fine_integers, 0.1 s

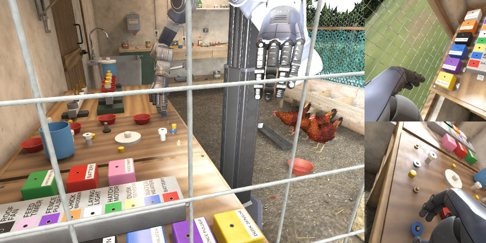R 301 -6 892, 0 0 -100, 61 79 0, 34, tips 15 22 124, 24 71 125, 6 71 126, -10 40 66, -22 39 59. L 322 552 1110, 0 0 -100, -77 -64 0, 96, tips 15 12 123, 21 -106 124, 4 -106 125, -13 -107 122, -28 -104 102. Base. Camera 672 876 1221, -43 -82 -38, -88 47 -2
30065,-626,89233,-10154,-29727,-12,3384,1516,2247,12395,2363,7120,12502,630,7143,12560,-1006,4021,6612,-2152,3918,5950,32166,55217,110980,28447,-13296,-30,9600,1505,1198,12309,2110,-10565,12424,401,-10619,12530,-1254,-10691,12154,-2815,-10436,10223,0,0,0

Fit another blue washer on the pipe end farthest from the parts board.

30027,-610,87994,-10152,-29720,5,2916,1516,2547,12395,2363,6820,12502,630,6643,12460,-1020,4029,6547,-2126,3920,5959,32164,55201,110992,28458,-13301,-25,9600,1505,1198,12309,2110,-10565,12424,401,-10619,12530,-1254,-10691,12154,-2815,-10436,10223,-11,13,-1
